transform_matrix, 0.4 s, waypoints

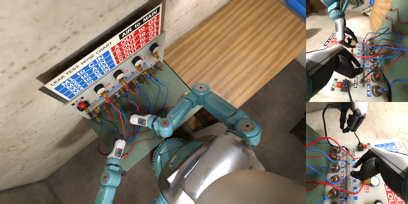R 452 57 1111, 66 -15 -74, 53 79 31, 5, tips 16 33 124, 16 61 125, 6 43 74. L 416 207 1082, 71 -12 -70, -24 89 -39, 0, tips 16 -38 122, 17 -56 123, 6 -43 73. Base. Camera 236 106 2104, 19 -16 -97, -64 -77 0
right matrix: -0.535 0.532 0.657 0.452 0.596 0.788 -0.153 0.057 -0.599 0.310 -0.739 1.111; gripper: 0.005; thumb: 0.016 0.033 0.124; index: 0.016 0.061 0.125; middle: 0.006 0.043 0.074
left matrix: -0.666 -0.242 0.705 0.416 -0.447 0.887 -0.117 0.207 -0.597 -0.393 -0.699 1.082; gripper: 0.000; thumb: 0.016 -0.038 0.122; index: 0.017 -0.056 0.123; middle: 0.006 -0.043 0.073
base: 0.000 0.000 0.000

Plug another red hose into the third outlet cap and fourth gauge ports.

right matrix: -0.368 0.776 0.512 0.414 0.690 0.597 -0.409 -0.095 -0.623 0.202 -0.756 1.054; gripper: 0.007; thumb: 0.016 0.031 0.124; index: 0.016 0.063 0.126
left matrix: -0.572 -0.459 0.680 0.343 -0.562 0.823 0.084 0.219 -0.598 -0.334 -0.729 0.952; gripper: 0.008; thumb: 0.015 -0.031 0.125; index: 0.015 -0.063 0.126; middle: 0.006 -0.043 0.075
